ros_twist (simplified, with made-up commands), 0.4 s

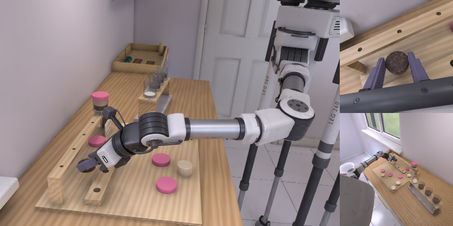R 969 -18 77, 50 -61 -61, -77 -64 0, 42. Base. Camera 1143 601 515, -51 -75 -42, -84 53 7

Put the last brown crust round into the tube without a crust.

twist: {linear: {x: -0.012, y: 0.012, z: 0.075}, angular: {x: 0.70, y: 0.57, z: -0.02}}
gripper: {position: 0.036}
cmd_vel: {linear: {x: 0.000, y: 0.000}, angular: {z: 0.000}}
